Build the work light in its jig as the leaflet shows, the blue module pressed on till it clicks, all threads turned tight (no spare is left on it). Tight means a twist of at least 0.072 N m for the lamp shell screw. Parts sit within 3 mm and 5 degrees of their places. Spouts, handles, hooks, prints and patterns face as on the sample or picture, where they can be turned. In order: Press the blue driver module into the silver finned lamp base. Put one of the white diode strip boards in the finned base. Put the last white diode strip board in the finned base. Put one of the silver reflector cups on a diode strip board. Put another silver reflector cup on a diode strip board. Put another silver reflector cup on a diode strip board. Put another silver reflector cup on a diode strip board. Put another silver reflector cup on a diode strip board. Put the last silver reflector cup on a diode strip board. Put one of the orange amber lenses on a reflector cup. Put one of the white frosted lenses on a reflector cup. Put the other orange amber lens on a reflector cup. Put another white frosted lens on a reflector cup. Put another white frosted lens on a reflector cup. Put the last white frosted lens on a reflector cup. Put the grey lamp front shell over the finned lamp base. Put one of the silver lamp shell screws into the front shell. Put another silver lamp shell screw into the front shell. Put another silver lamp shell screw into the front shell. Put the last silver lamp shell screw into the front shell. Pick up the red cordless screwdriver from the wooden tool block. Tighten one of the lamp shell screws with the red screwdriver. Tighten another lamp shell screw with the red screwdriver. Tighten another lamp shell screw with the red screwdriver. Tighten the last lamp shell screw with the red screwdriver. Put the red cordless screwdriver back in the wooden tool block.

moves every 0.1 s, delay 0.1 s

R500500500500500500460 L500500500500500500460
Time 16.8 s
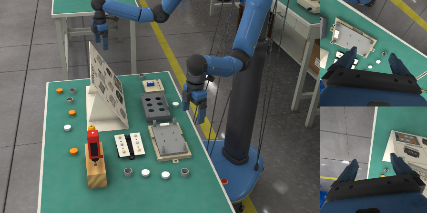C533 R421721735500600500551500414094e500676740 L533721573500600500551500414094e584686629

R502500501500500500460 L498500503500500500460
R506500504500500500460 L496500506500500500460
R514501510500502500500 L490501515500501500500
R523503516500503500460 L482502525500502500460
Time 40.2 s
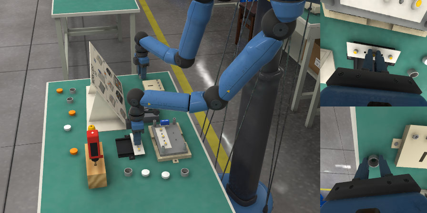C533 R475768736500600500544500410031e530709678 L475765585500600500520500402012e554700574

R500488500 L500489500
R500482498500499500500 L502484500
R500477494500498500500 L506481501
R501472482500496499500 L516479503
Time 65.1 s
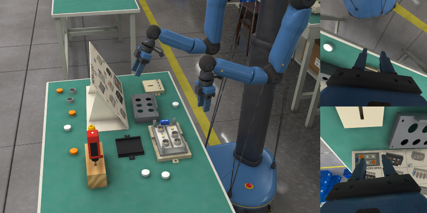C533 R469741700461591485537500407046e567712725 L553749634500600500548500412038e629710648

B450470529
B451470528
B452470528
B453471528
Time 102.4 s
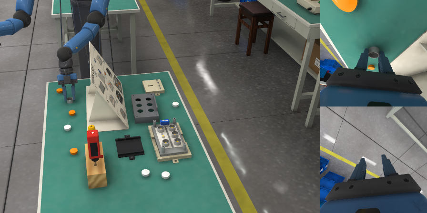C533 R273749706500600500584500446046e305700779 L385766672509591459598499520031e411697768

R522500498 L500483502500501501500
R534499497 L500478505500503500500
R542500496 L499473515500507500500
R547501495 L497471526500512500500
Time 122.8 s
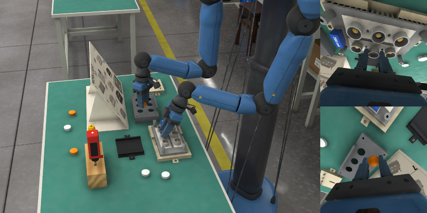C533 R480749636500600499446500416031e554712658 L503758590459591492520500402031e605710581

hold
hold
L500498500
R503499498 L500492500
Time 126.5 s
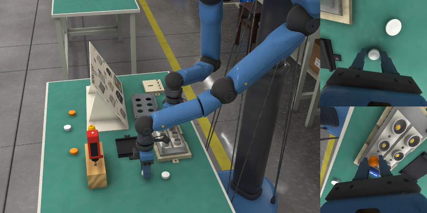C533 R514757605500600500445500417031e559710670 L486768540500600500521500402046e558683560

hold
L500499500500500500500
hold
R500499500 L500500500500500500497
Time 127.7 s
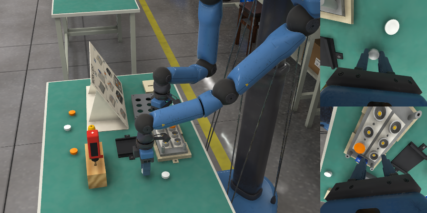C533 R496750602500600500447500415046e550712657 L486763540500600501521501402031e561685561

R450499492503489505500 L507476510
R451499491503485506500 L514472518
R450499490503483507500 L521476525
R449499488502483508500 L525483531
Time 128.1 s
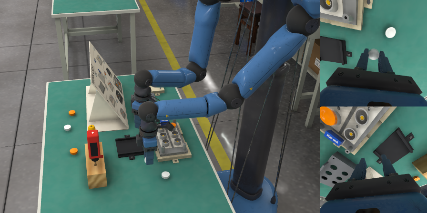C533 R473750598492600504466501406046e538710646 L491752548500600500521500402031e569693565

R448499486502483508500 L528490535
R448499485502482508500 L529494538
R448500483501482508500 L530498539
R448500481500482508500 L530500538
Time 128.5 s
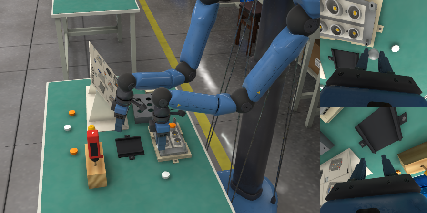C533 R450750591480598502492500400046e525706638 L504749564500600500521500402031e582702573

R449499480500482508500 L528501536
R450499478499482508500 L524500532
R450499477498482508500 L519500525
R451500476498483508500 L514500517
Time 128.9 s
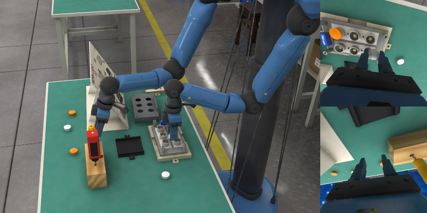C533 R427750582470595494519500402046e511698630 L514749578500600500521500402031e593706577

R454504476498483508500 L508501510
R459509478498484507500 L504501505
R470514483498488505500
R482516489498491504500
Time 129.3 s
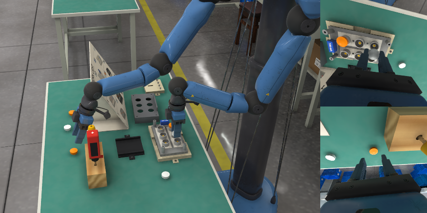C533 R410754573464592484540500409046e498687624 L517749580500600500521500402031e595707578

R493513495 L500499500
R499507498499498501500
R501502499499499501500
R501501500
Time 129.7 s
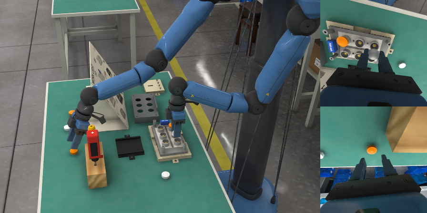C533 R408757571462591481545500411046e496685623 L517749580500600501521501402031e595707578

hold
hold
R500503500 L503503501
R500508501 L506507501
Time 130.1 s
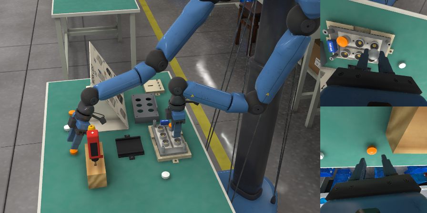C533 R408758571462591481545500411046e496685623 L517750581500600501521501402031e595707578

R501516502 L506513500499501500500
R501521501 L504518500
R500517500 L502516501
R500510500 L500509500
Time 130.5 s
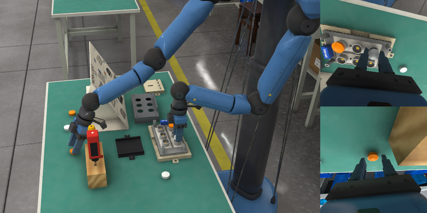C533 R408766572462591481545500411046e493681621 L519756581501600500520500402031e598708578

R500505500 L500504500
hold
hold
R501500501500500500483 L501501500500500500507
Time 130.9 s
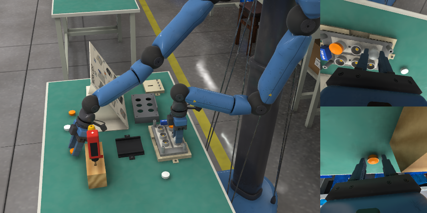C533 R408767572462591481545500411046e491680621 L519757581500600500520500402031e598708578

R500500500
R500500500
hold
hold
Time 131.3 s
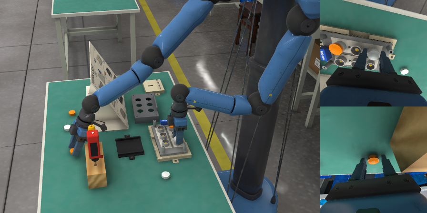C533 R408767572462591481545500411031e492680621 L519757581500600500520500402038e598708578

L500499500
R500499500 L500498500
R500494500500500500497 L500492500
R500488500 L500486499
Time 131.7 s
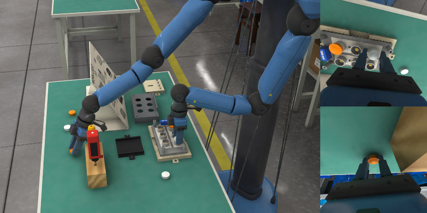C533 R408766572462591481545500411031e492681621 L519756581500600500520500402038e598708578

R502482501 L498487495
R504475501500501500500 L496491488500500500508
R512471502500502500500 L494494478
R520469504500502500500 L492496470
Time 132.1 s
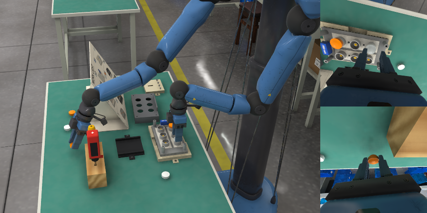C533 R410756572462591482544500410031e499689625 L517752575500600500520500402038e596708577

R532476507500503500500 L489498463
R542486508500504500500 L487499458
R548495509500504500500 L486501455
R549499509500504500500 L486502453
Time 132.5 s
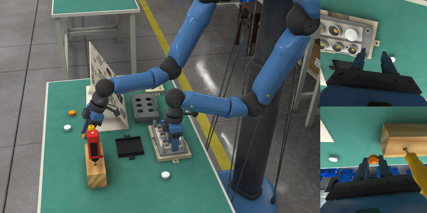C533 R427748576461590483539500408031e515701632 L512751557500600500520500402046e589705571

R551501507500504500500 L487504456
R553501506501504500500 L488507460
R555501504501504499500 L490509469
R555501503500504499500 L493511479
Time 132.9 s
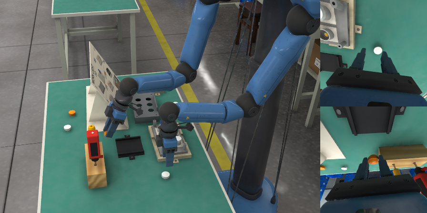C533 R451748579460591486533500406031e532708640 L506754539500600500520500402046e582701564

R555501502500504500500 L497509490
R555501500500504500500 L499505497
R555501499500504500500
R554501498500504499500
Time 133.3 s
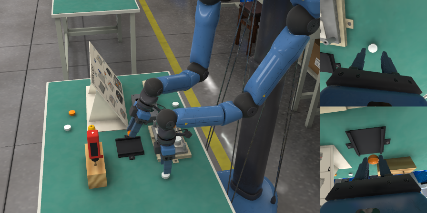C533 R475748579459590489527500404031e545711650 L506757536500600500520500402046e581700563

R553501496500504499500
R550501495500504500500
R543501495500503500500
R534501496500502499500
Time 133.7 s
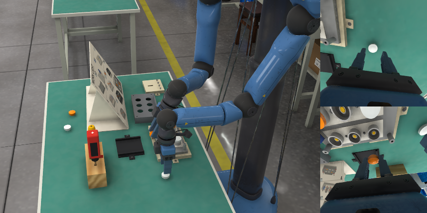C533 R496748578458590491522500402031e550712656 L506757537500600500520500402046e581700563

R522501497
R512501498
R505501499
hold
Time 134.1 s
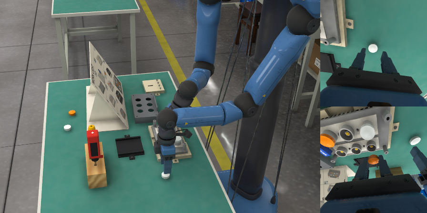C533 R503749577459591492521500402031e550712657 L506757537500600500520500402046e581700563

hold
hold
hold
R503500501499501501500
R506501502498501502500
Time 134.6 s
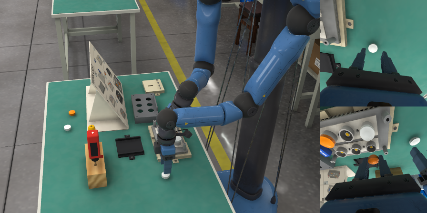C533 R503749577458590491520500402031e551712658 L506757537500600500520500402046e581700563

R506505503499500502500
R505509502499500502500
R503512501
R501514500
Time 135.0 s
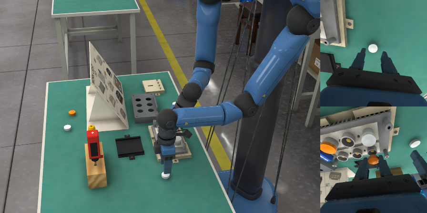C533 R506752578456589490520499402031e551712661 L506757537500600500520500402046e581700563

R500511500
R500507500500500500507
hold
hold
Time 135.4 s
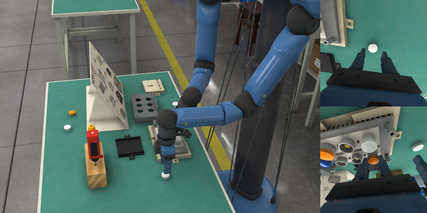C533 R506756578456589490520499402037e552712661 L506757537500600500520500402046e581700563

hold
hold
R500493500
R500486501
R501486507
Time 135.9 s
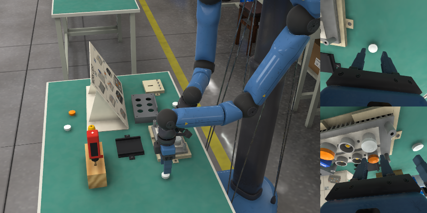C533 R506754578456589490520499402038e552712661 L506757537500600500520500402046e581700563

R502489515500499498500
R503492528501495494500
R505494539503492491500
R506497546504491489500
